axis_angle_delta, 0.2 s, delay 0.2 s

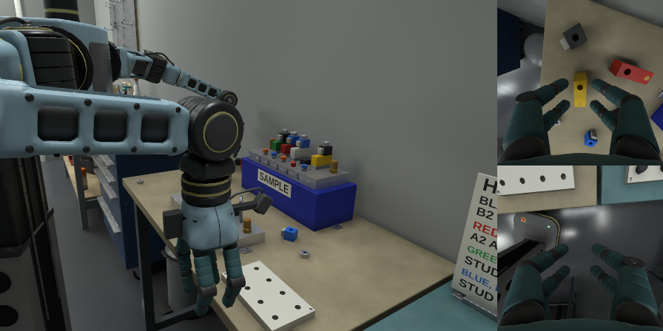R 296 -403 991, 0 0 -100, 27 -96 0, 32, tips 19 -24 131, 19 24 131, -19 24 131, -19 -24 131. L 462 537 914, 0 0 -100, 57 -82 0, 31, tips 19 24 131, 19 -24 131, -19 -24 131, -19 23 131. Base. Camera 264 -788 1288, 20 93 -30, 98 -21 2

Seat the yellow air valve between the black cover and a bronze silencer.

right position: 0.0 0.0 0.0; gripper: 3.1; thumb: 0.0 0.0 0.0; index: 0.0 0.0 0.0; middle: 0.0 0.0 0.0; ring: 0.0 0.0 0.0
left position: -0.1 0.0 -2.3; gripper: 2.8; thumb: 0.0 -0.3 0.0; index: 0.0 0.3 0.0; middle: 0.0 0.2 0.0; ring: 0.0 -0.2 0.0
base: 0.0 0.0 0.0
